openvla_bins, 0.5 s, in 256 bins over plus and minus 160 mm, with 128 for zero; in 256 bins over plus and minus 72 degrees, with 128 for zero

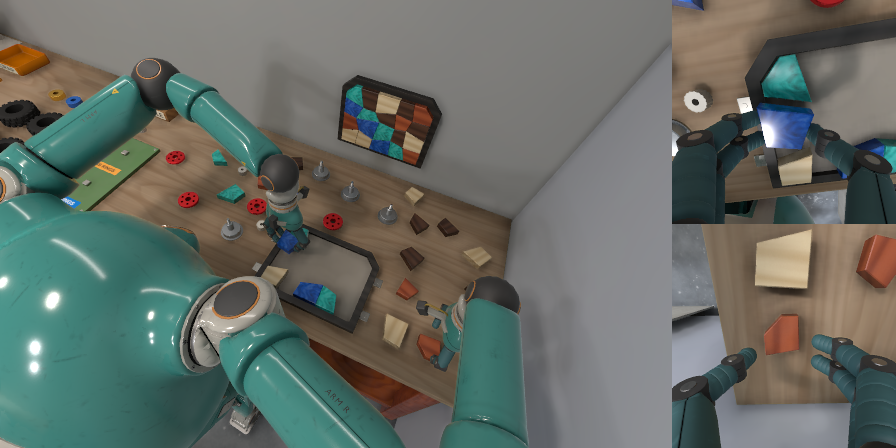R 215 246 667, -7 57 82, 37 -75 55, 55, tips 0 -37 145, 12 36 146, -12 36 146. L -119 41 790, -6 58 81, 81 50 -30, 41, tips 0 30 145, 12 -30 146, -12 -25 146. Base. Camera 1610, 7 -58 -81

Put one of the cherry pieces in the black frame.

126 133 134 128 129 128 113 128 128 128 128 128 128 128 128 128 130 129 131 128 128 128 52 128 128 128 128 128 128 128 128 128 128 128 128
